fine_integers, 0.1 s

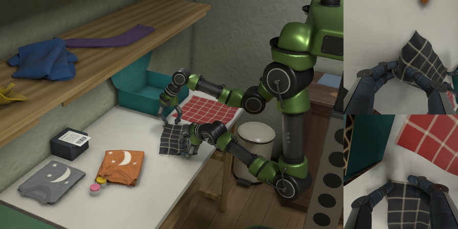R 647 -109 21, -12 -6 -99, -88 -46 13, 30, tips 0 -24 146, 12 23 147, -12 23 147. L 480 88 28, 46 -11 -88, 73 -52 44, 18, tips 0 18 145, 12 -17 146, -12 -17 146. Base. Camera -133 1438 1040, 39 -78 -49, -89 -46 3
64659,-10876,2059,25902,-15623,-1076,3002,0,-2416,14572,1151,2289,14667,-1152,2303,14663,48035,8785,2812,24347,13173,5115,1813,0,1841,14525,1151,-1674,14642,-1152,-1690,14626,0,0,0

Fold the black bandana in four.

64838,-10760,1974,25871,-15595,-1117,3397,0,-2749,14644,1151,2253,14654,-1151,2243,14646,47385,8630,2943,24343,13174,5097,2598,0,2171,14567,1151,-2103,14688,-1151,-2109,14669,3,13,0
